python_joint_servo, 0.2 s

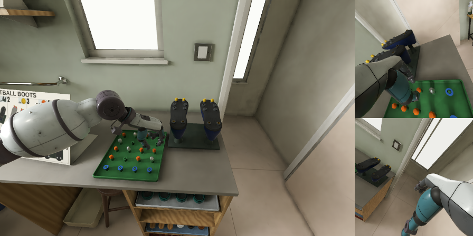R joints 105 82 -17 124 -85 109 -142, 469 -433 469, 0 0 -100, 100 0 0, 119, tips 21 -14 152, 30 130 154, 6 130 155. L joints 93 56 -63 117 81 -61 -6, 661 132 62, 1 -1 -100, -48 88 -1, 15, tips 21 -33 153, 23 -83 155, 9 -55 93. Torso joints 369. Base. Head 3 36. Camera 243 5 515, 81 4 -59, 5 -100 0
right.servo_j([1.827, 1.434, -0.293, 2.165, -1.475, 1.911, -2.472])
right.gripper.move(0.119)
right.move_thumb(0.021, -0.014, 0.152)
right.move_index(0.030, 0.130, 0.154)
right.move_middle(0.006, 0.130, 0.155)
left.servo_j([1.618, 0.975, -1.100, 2.036, 1.407, -1.071, -0.109])
left.gripper.move(0.015)
left.move_thumb(0.021, -0.033, 0.153)
left.move_index(0.023, -0.083, 0.155)
left.move_middle(0.009, -0.055, 0.093)
torso.move(0.369)
base.move(0.000, 0.000, 0.000)
head.move(0.053, 0.628)

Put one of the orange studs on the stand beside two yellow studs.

right.servo_j([1.827, 1.433, -0.293, 2.165, -1.476, 1.912, -2.472])
left.servo_j([1.603, 0.973, -1.105, 2.028, 1.397, -1.059, -0.119])
left.gripper.move(0.011)
left.move_thumb(0.022, -0.038, 0.153)
left.move_index(0.023, -0.079, 0.154)
left.move_middle(0.009, -0.054, 0.092)
